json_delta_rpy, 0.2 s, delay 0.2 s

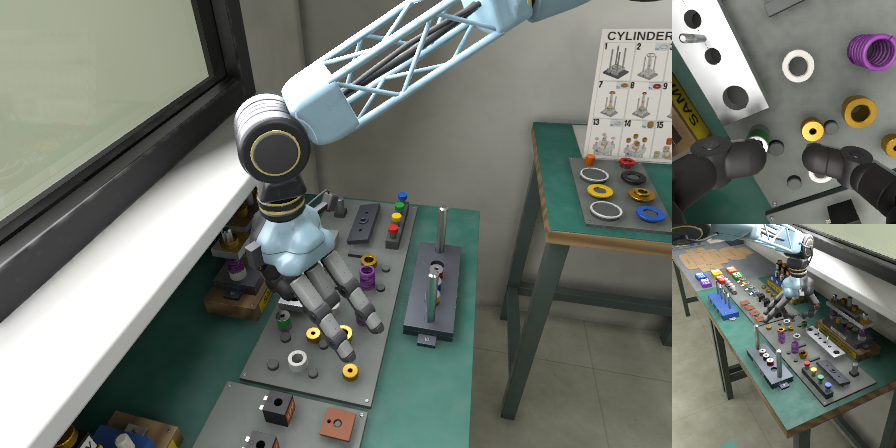R 892 121 60, 0 0 -100, -96 30 0, 25, tips 0 -25 158, 30 125 157, 0 23 161, -30 124 157. Camera 611 511 561, 37 -71 -60, -90 -42 -7

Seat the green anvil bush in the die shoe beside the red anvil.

{"arm": {"position": {"x": 2.8, "y": 0.8, "z": -2.2}, "rotation": {"roll": -0.6, "pitch": 0.0, "yaw": 0.4}}}
